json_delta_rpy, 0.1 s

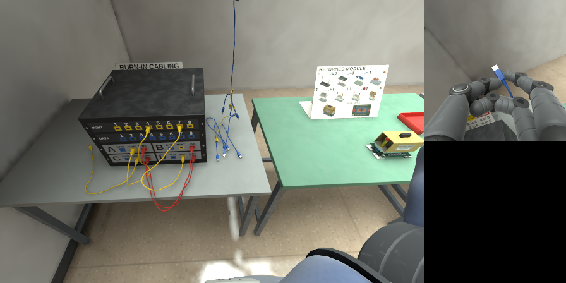R 999 -304 1471, 95 -15 -26, -26 -84 -48, 0, tips 0 1 167, 15 26 178, -15 -24 120. Base. Head -14 46. Camera 135 -26 1571, 67 -16 -73, -24 -97 0

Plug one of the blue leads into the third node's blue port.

{}
